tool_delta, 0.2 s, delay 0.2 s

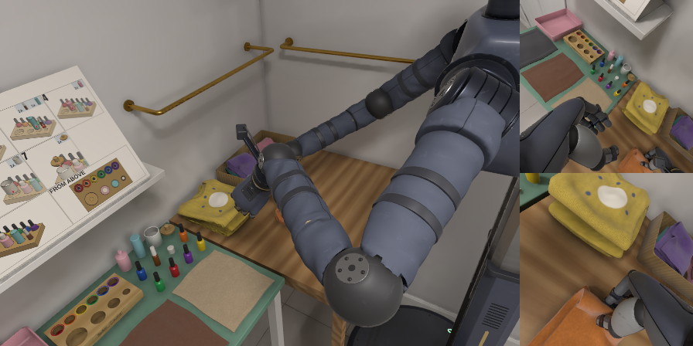R 23 826 961, 30 93 -21, -76 37 53, 5, tips 12 30 125, 17 50 125, 4 51 127, -12 47 122, -28 49 110. L -60 556 711, 15 63 76, 80 -53 28, 31, tips 15 -24 124, 21 -70 125, 4 -70 125, -12 -69 122, -28 -72 110. Base. Camera 858, -5 58 82, 100 8 0

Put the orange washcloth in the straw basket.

R500499486492500501495t506529490i502486494m501490495r500500500l500500500 L500500500500500500499t500500499i500500500m500500500r500501500l500500499 B500500500
